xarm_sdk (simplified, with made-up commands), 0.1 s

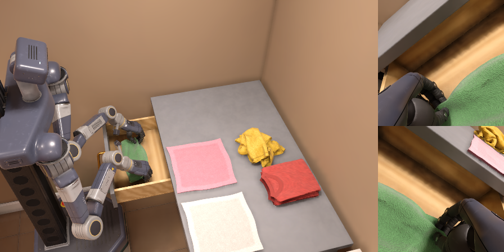R 385 -54 707, 1 11 -99, 100 -1 0, 1, tips 17 44 121, 22 61 125, 3 59 124, -13 57 122, -28 59 109. L 388 160 707, 0 -5 -100, -100 1 0, 5, tips 17 -41 122, 21 -62 125, 4 -61 125, -13 -58 122, -28 -59 109. Base. Camera 345 -1142 2180, 17 66 -73, 97 -24 0
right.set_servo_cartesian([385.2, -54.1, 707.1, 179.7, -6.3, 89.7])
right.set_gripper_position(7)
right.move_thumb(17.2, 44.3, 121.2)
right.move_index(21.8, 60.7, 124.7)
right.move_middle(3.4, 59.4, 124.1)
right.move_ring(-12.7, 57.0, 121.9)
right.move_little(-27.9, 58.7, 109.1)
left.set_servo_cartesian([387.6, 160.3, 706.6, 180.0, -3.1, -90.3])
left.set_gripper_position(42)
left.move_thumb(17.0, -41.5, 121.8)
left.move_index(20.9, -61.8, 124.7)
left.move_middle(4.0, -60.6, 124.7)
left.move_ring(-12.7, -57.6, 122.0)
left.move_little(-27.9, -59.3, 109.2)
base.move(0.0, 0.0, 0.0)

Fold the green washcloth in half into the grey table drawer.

right.set_servo_cartesian([384.3, -53.6, 715.7, 179.9, -6.2, 89.8])
right.set_gripper_position(0)
right.move_thumb(18.9, 64.3, 111.1)
right.move_index(20.7, 46.0, 119.4)
right.move_middle(3.9, 53.8, 121.8)
right.move_ring(-12.7, 56.9, 121.9)
right.move_little(-27.8, 58.6, 109.1)
left.set_servo_cartesian([386.5, 160.3, 715.0, 179.8, -3.1, -90.3])
left.set_gripper_position(0)
left.move_thumb(18.8, -63.3, 111.6)
left.move_index(20.6, -45.7, 119.6)
left.move_middle(4.1, -53.1, 121.7)
left.move_ring(-12.7, -57.4, 122.0)
left.move_little(-27.8, -59.2, 109.2)
